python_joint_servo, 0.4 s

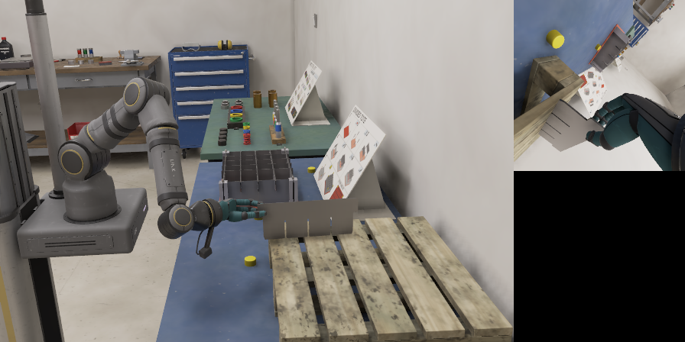R joints 20 46 -32 108 -72 -101 -51, 504 -186 953, 100 -1 -10, 1 100 1, 12, tips 13 27 104, 20 51 105, 6 51 106. Torso joints 532. Base. Camera 458 -1344 1444, 3 95 -32, 100 -5 -3
arm.servo_j([0.354, 0.807, -0.566, 1.879, -1.257, -1.757, -0.898])
arm.gripper.move(0.012)
arm.move_thumb(0.013, 0.027, 0.104)
arm.move_index(0.020, 0.051, 0.105)
arm.move_middle(0.006, 0.051, 0.106)
torso.move(0.532)
base.move(0.000, 0.000, 0.000)

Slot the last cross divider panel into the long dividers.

arm.servo_j([0.232, 0.746, -0.668, 1.685, -1.523, -1.528, -0.364])
arm.move_thumb(0.013, 0.027, 0.105)
